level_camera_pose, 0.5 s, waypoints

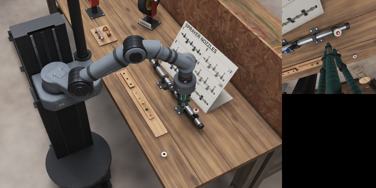R 206 1300 1001, 5 100 2, 77 -2 -63, 25. Base. Camera 1426, 0 77 64, 100 0 0
R552825500505600502577498437025 B500500500

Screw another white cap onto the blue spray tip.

R549815525504600502577498437020 B499500500
